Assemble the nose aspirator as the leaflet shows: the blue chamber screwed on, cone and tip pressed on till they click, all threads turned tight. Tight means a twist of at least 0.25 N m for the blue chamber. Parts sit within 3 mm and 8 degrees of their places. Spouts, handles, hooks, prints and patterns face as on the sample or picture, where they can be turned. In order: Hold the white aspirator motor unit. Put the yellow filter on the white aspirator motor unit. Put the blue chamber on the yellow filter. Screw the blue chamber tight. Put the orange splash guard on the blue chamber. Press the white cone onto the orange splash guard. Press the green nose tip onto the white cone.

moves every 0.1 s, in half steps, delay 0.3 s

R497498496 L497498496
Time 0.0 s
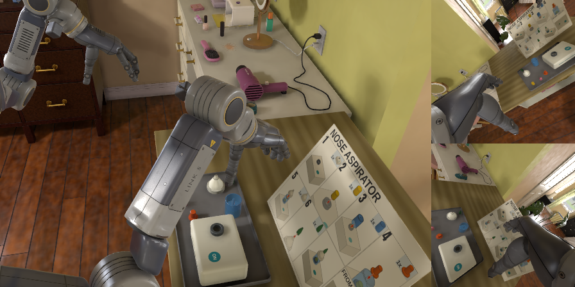C540 R519634391500600501571500571096t515488623i521606624m504606625r487607622l472604602e469634324 L437630466500600500402500482096t515512623i521394624m504394625r487393622l472396602e369642472

hold
R498500499 L499500497
Re496496498 Le499500493
Re496494496 Le496500489
Re494494495 Le494498486
Re494494495 Le493500483
Re492490494 Le494498481
Re492490494 Le493498479
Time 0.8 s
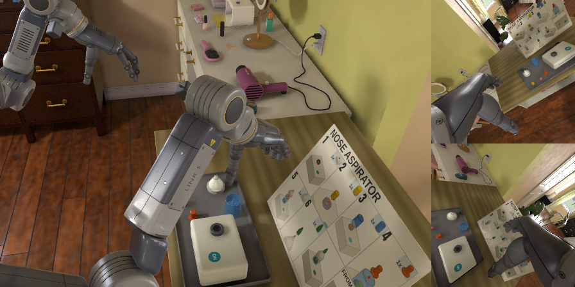C540 R519634391500600501571499571096t515488623i521606624m504606625r487607622l472604602e469634324 L437630466500600500402500482096t515512623i521394624m504394625r487393622l472396602e369642471

Re490488493 Le493496474
Re488486492 Le492496471
R497500496e488484492 L496500498e491494469
Re488484492 Le492494467
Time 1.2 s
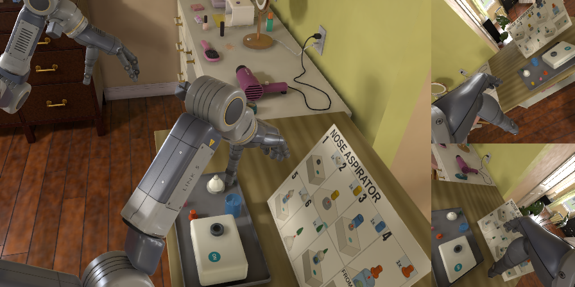C540 R519634391500600501571499571096t515488623i521606624m504606625r487607622l472604602e467632322 L437630466500600500402500482096t515512623i521394624m504394625r487393622l472396602e367641467

Re487482494 Le492492467
Re487482494 Le495490466
R499498497e487480494 Le495490466
Re487480494 Le496490464
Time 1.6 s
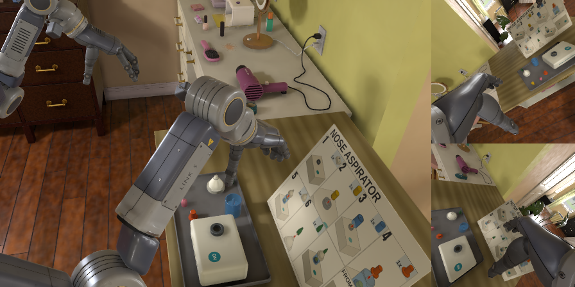C540 R519634391500600501571500571096t515488623i521606624m504606625r487607622l472604602e465628320 L437630466500600500402500482096t515512623i521394624m504394625r487393622l472396602e365640460

Re487480494 Le496488462
Re487480494 Le497488465
Re489482495 Le499488470
Re493484496 L499496497e501490476
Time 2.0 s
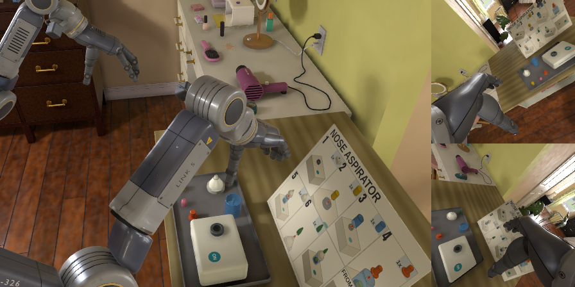C540 R519634391500600501571500571096t515488623i521606624m504606625r487607622l472604602e462624319 L437630466500600500402500482096t515512623i521394624m504394625r487393622l472396602e363638452

Re495486497 Le501490480
R499498497
R499496497e497492501 Le500494491
hold
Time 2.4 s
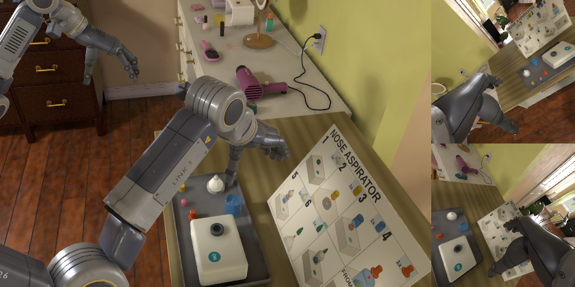C540 R519634391500600501571500571096t515488623i521606624m504606625r487607622l472604602e459619318 L437630466500600500402500482096t515512623i521394624m504394625r487393622l472396602e363635444

hold
L497498496
hold
hold
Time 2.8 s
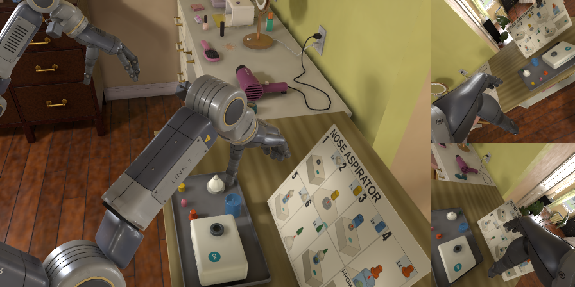C540 R519634391500600501571499571096t515488623i521606624m504606625r487607622l472604602e459618318 L437630466500600500402500482096t515512623i521394624m504394625r487393622l472396602e363634443

B503502500
B513507501
B526514501
B537520502
B543523502
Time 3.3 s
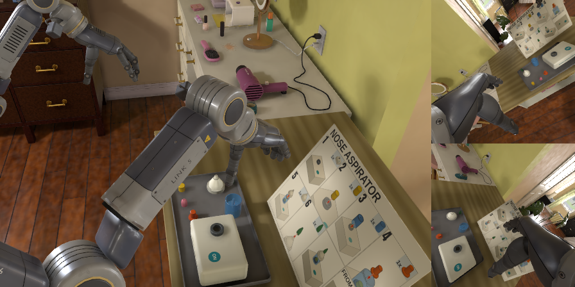C540 R519634391500600501571499571096t515488623i521606624m504606625r487607622l472604602e459619318 L437630466500600500402500482096t515512623i521394624m504394625r487393622l472396602e363634443

B543523502
B538520501
B529516501
B517509501
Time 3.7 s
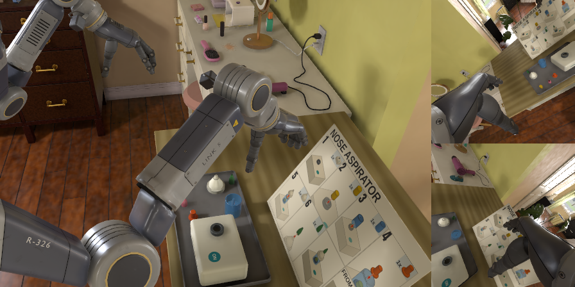C540 R532634402500600501570499571096t515488623i521606624m504606625r487607622l472604602e472618329 L449630477500600500402500482096t515512623i521394624m504394625r487393622l472396602e376634453

hold
hold
hold
hold
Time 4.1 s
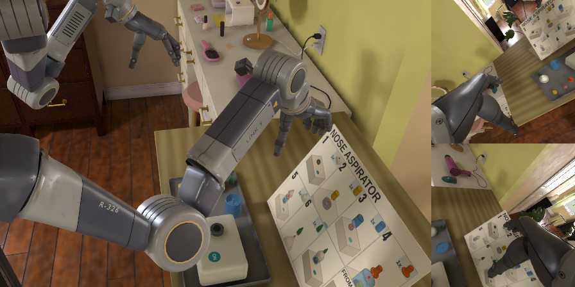C540 R545634413499600500570500571096t515488623i521606624m504606625r487607622l472604602e484619338 L462631488499600499402499481096t515512623i521394624m504394625r487393622l472396602e387634463

hold
hold
hold
hold
